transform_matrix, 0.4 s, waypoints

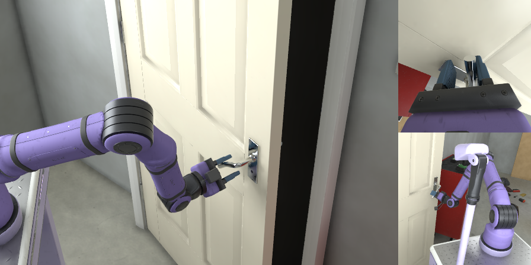R 899 65 961, 87 50 0, -38 66 65, 41. Camera 742 -1261 2306, 4 74 -67, 100 -8 -3
matrix: -0.324 -0.381 0.866 0.899 0.564 0.658 0.500 0.065 -0.760 0.650 0.002 0.961; gripper: 0.041

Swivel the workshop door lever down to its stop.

matrix: -0.288 -0.403 0.869 0.902 0.508 0.704 0.495 0.061 -0.811 0.584 0.002 0.956; gripper: 0.040
